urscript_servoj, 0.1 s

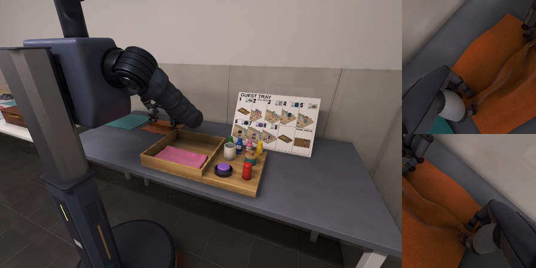R joints 44 13 -68 80 18 -62 57, 570 30 18, -2 9 -100, 98 19 0, 1, tips 15 35 124, 16 59 125, 6 43 73, -10 40 65, -22 40 58. L joints 54 38 -68 72 68 -64 21, 572 216 29, -42 -7 -90, -89 23 40, 7, tips 15 -31 125, 15 -62 126, 6 -43 74, -10 -40 66, -22 -39 60. Torso joints 761. Base. Camera -378 -688 534, 79 43 -43, 47 -88 -2
servoj([0.7631, 0.2186, -1.1930, 1.3928, 0.3076, -1.0839, 0.9885]) # right
rq_move(253) # right
set_thumb([0.015, 0.035, 0.124]) # right
set_index([0.016, 0.059, 0.125]) # right
set_middle([0.006, 0.043, 0.073]) # right
set_ring([-0.010, 0.040, 0.065]) # right
set_little([-0.022, 0.040, 0.058]) # right
servoj([0.9375, 0.6559, -1.1846, 1.2612, 1.1805, -1.1218, 0.3665]) # left
rq_move(237) # left
set_thumb([0.015, -0.031, 0.125]) # left
set_index([0.015, -0.062, 0.126]) # left
set_middle([0.006, -0.043, 0.074]) # left
set_ring([-0.010, -0.040, 0.066]) # left
set_little([-0.022, -0.039, 0.060]) # left
set_torso([0.761])
set_base([0.000, 0.000, 0.0000])

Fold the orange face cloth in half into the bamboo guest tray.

servoj([0.7630, 0.2185, -1.1930, 1.3903, 0.3083, -1.0816, 0.9876]) # right
rq_move(255) # right
set_thumb([0.017, 0.051, 0.119]) # right
set_index([0.018, 0.044, 0.119]) # right
set_middle([0.006, 0.043, 0.070]) # right
set_ring([-0.010, 0.041, 0.062]) # right
set_little([-0.021, 0.040, 0.057]) # right
servoj([0.9110, 0.6885, -1.1821, 1.3268, 1.1320, -1.0668, 0.4050]) # left
rq_move(255) # left
set_thumb([0.015, -0.036, 0.125]) # left
set_index([0.016, -0.057, 0.126]) # left
set_ring([-0.010, -0.041, 0.066]) # left
set_little([-0.021, -0.039, 0.060]) # left
set_base([0.000, 0.000, 0.0003])
